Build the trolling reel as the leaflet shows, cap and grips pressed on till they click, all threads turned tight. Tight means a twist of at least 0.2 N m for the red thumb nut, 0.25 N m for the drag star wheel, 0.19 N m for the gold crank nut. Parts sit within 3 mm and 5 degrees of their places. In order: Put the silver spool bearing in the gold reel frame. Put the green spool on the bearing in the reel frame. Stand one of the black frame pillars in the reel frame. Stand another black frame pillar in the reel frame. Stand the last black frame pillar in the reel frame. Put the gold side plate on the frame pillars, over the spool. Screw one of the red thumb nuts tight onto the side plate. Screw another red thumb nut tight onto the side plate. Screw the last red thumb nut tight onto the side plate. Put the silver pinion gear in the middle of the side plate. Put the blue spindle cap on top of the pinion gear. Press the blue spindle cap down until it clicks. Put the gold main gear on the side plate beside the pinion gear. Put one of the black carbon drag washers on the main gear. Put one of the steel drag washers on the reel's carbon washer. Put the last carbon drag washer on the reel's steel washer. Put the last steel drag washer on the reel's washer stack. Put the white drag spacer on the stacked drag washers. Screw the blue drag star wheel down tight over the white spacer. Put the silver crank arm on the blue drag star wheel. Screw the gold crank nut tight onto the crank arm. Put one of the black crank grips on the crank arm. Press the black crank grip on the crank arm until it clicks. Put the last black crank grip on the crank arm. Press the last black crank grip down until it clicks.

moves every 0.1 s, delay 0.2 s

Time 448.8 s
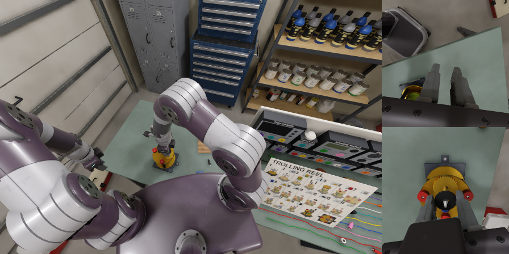C557 R471682327500600500485500401036e497563307 L399668304500600500434500575022e422549280

R502512499
R501523499
R501524499
R501518499
R501510499
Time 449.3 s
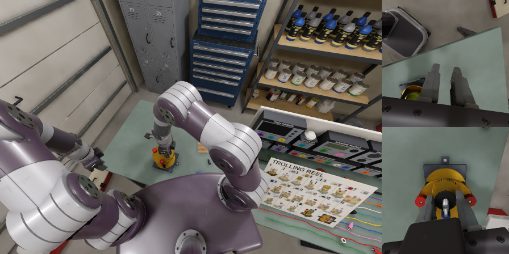C557 R471688327500600500485500401036e495567309 L399668304500600500434500575022e422549280

hold
hold
R502501499
R502501499500500500510
R502501499500500500508
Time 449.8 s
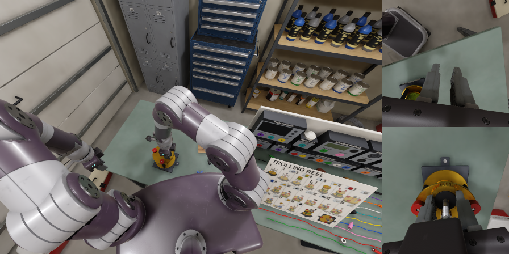C557 R471693328500600500485500401036e493571310 L399668304500600500434500575022e422549280

R502498499
R502487499
R502472499
R503455500
R507448502
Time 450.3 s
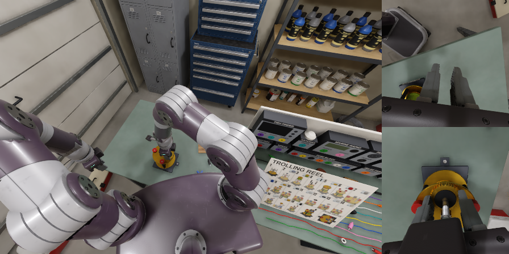C557 R472691327500600500485500401044e494569309 L399668304500600500434500575022e422549280

R523466512500501499500
R540492523500503499500
R549513529500503499500
R551524529500503499500
R550529528500503500500
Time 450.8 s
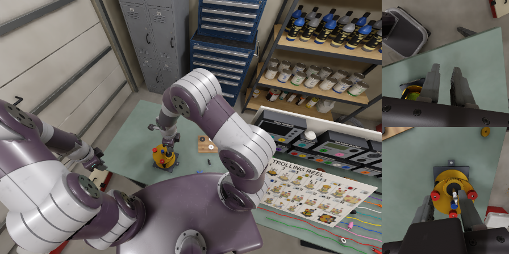C557 R480674333500600500483500401044e506556308 L399668304500600500434500575022e422549281

R550530527500503500500
R550530527501503499500
R550529527501503499500
R550529528501503499500
R550530528501503499500
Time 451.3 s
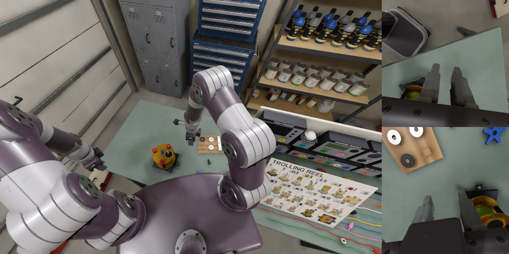C557 R506688347499600499477499403044e517566324 L399668304500600500434500575022e422549280

R549530527501503499500
R547530525501503499500
R537528520
R524523513501501499500
R512513506
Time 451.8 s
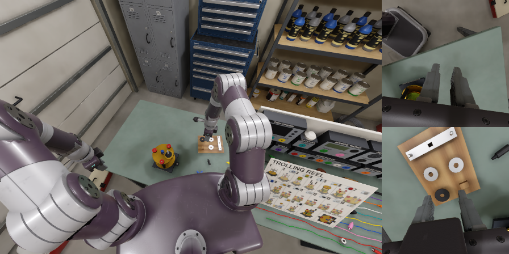C557 R531705361499600499472499404044e534582337 L399668304500600500434500575022e422549280

hold
R501500499
hold
hold
hold
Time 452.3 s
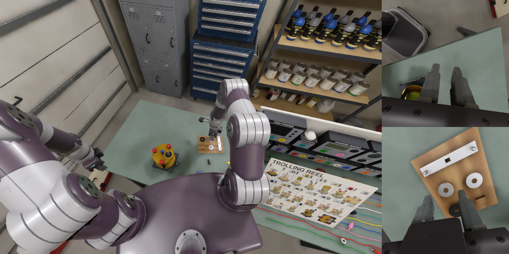C557 R537711365500600499471500404044e538588340 L399668304500600500434500575022e422549280

R500511499
R500522499
R500523499
R500518499
R500510499
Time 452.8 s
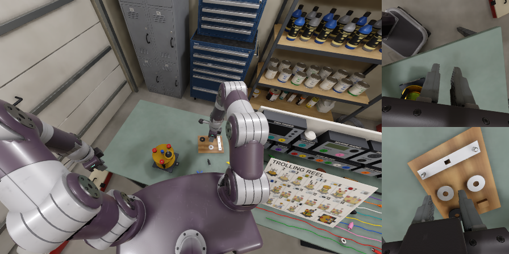C557 R537716365500600499471500404044e538593342 L399668304500600500434500575022e422549280

hold
hold
hold
R500499499501500500460
R500499499501500500460
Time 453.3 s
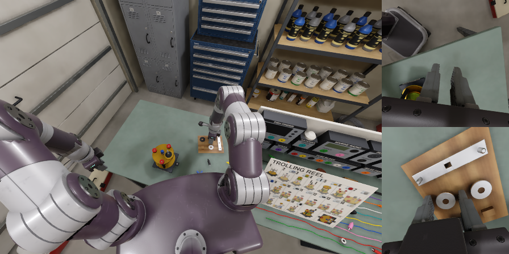C557 R537721364500600500471500404044e538597343 L399668304500600500434500575022e422549280

R501499499500500500469
hold
R500497499
R498486498
R494473496
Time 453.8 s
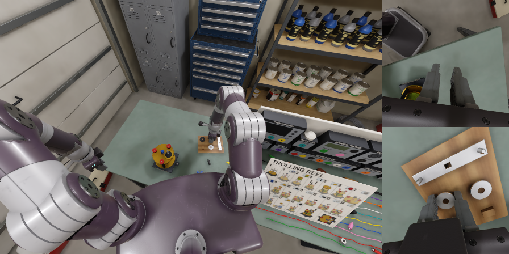C557 R537721364500600500471500404031e538597343 L399668304500600500434500575022e422549280

R481465488500501501500
R467462480
R458462474
R454465472
R453467472499501500500
